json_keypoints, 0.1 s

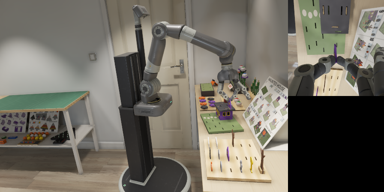R 580 -32 196, 8 2 -100, 94 34 8, 0, tips 0 -12 175, 30 103 174, 0 10 177, -30 96 176. Base. Camera 685 -1289 649, -45 84 -31, 89 43 -12
{"arm": {"points": [571.1, -35.0, 315.3, 571.0, -35.4, 194.9, 589.7, -28.7, 196.5], "thumb": [0.0, -11.8, 175.3], "index": [30.3, 102.7, 173.6], "middle": [0.0, 9.7, 177.3], "ring": [-30.3, 96.1, 176.0]}, "base": [0.0, 0.0, 0.000]}

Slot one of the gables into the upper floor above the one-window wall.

{"arm": {"points": [560.7, 19.3, 316.4, 560.3, 19.2, 196.0, 579.0, 26.2, 197.6], "thumb": [0.0, 0.1, 170.0], "index": [30.3, 107.7, 170.2], "middle": [0.0, -8.7, 168.3], "ring": [-30.3, 95.7, 176.1]}}
